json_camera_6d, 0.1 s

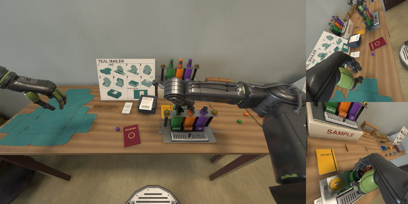R 132 45 529, -1 73 69, 72 -48 51, 23, tips 14 27 124, 25 64 125, 6 65 126, -10 43 56, -22 42 51. L -398 18 419, 0 73 68, -88 32 -34, 14, tips 15 -32 124, 23 -61 126, 7 -61 125, -10 -40 66, -21 -39 59. Base. Head 0 43. Camera 537, 0 -73 -68
{"right": {"position": [0.132, 0.045, 0.529], "rotation": [-0.698, -0.495, 0.518, 0.716, -0.476, 0.510], "gripper": 0.023, "thumb": [0.014, 0.027, 0.124], "index": [0.025, 0.064, 0.125], "middle": [0.006, 0.065, 0.126], "ring": [-0.010, 0.043, 0.056], "little": [-0.022, 0.042, 0.051]}, "left": {"position": [-0.398, 0.018, 0.419], "rotation": [0.471, 0.602, -0.645, -0.882, 0.324, -0.342], "gripper": 0.014, "thumb": [0.015, -0.032, 0.124], "index": [0.023, -0.061, 0.126], "middle": [0.007, -0.061, 0.125], "ring": [-0.010, -0.040, 0.066], "little": [-0.021, -0.039, 0.059]}, "base": [0.000, 0.000, 0.000], "head": [0.000, 0.749]}

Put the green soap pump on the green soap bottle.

{"right": {"position": [0.132, 0.046, 0.528], "rotation": [-0.434, -0.611, 0.662, 0.901, -0.298, 0.316], "gripper": 0.008, "thumb": [0.018, 0.054, 0.114], "index": [0.022, 0.050, 0.120], "middle": [0.005, 0.050, 0.119], "ring": [-0.010, 0.042, 0.056], "little": [-0.022, 0.041, 0.051]}, "left": {"position": [-0.398, 0.018, 0.419], "rotation": [0.470, 0.602, -0.645, -0.882, 0.324, -0.341], "gripper": 0.014, "thumb": [0.015, -0.032, 0.124], "index": [0.023, -0.062, 0.125], "middle": [0.006, -0.061, 0.124], "ring": [-0.010, -0.040, 0.066], "little": [-0.021, -0.039, 0.059]}, "base": [0.000, 0.000, 0.000], "head": [0.002, 0.749]}
